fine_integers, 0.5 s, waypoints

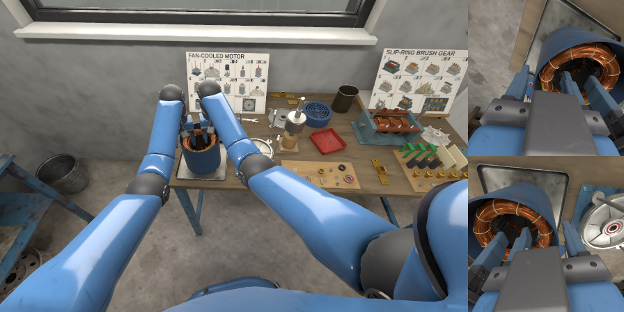R 682 -62 141, 0 0 -100, 0 -100 0, 60. L 681 59 141, -1 1 -100, 0 -100 -1, 60. Base. Head -13 53. Camera 104 -16 773, 59 -13 -80, -22 -98 0
68182,-6185,14147,-31370,-63,-10,5987,68077,5860,14148,-31342,-61,79,6033,0,0,0,-2204,9213

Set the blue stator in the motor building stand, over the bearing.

68147,-6195,10685,-31364,-64,-46,5987,68060,5866,10652,-31343,-64,32,6033,-5,12,3,-2180,9203
